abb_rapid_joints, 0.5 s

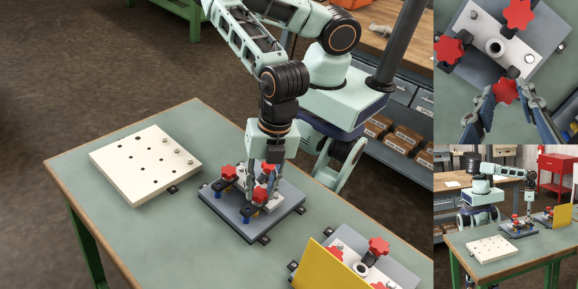R joints 37 72 86 113 -75 79 -158, 451 143 971, 0 0 -100, -78 62 0, 34. Torso joints 424. Base. Camera 907 434 1543, -55 -53 -65, -73 68 7
MoveAbsJ [37.2,71.8,85.6,113.4,-74.8,78.8,-157.5], vmax, fine, tool0;
g_MoveTo 34.1;
Set_torso [424.0];
Set_base [0.0,0.0,0.0];

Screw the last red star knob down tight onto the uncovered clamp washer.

MoveAbsJ [36.0,65.0,80.3,113.4,-70.1,72.0,-95.1], vmax, fine, tool0;
g_MoveTo 0.0;
Set_torso [423.0];
Set_base [-0.1,0.0,0.0];
